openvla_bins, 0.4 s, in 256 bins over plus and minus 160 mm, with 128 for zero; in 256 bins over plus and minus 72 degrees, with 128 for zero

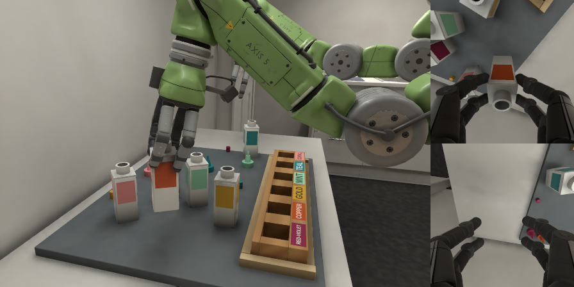R 73 -183 1050, -22 88 43, -12 41 -90, 62, tips 18 -39 147, 18 39 147, -18 39 147, -18 -39 147. L -82 19 501, -27 93 24, 25 31 -92, 37, tips 18 26 146, 18 -27 146, -18 -27 146, -18 27 147. Base. Camera 355, 2 -95 -31

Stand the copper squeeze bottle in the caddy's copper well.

128 128 128 128 128 128 125 128 128 128 128 128 128 128 128 128 128 128 128 179 80 122 132 143 136 45 128 128 128 128 128 128 128 128 128 128 128 128 128 128 128
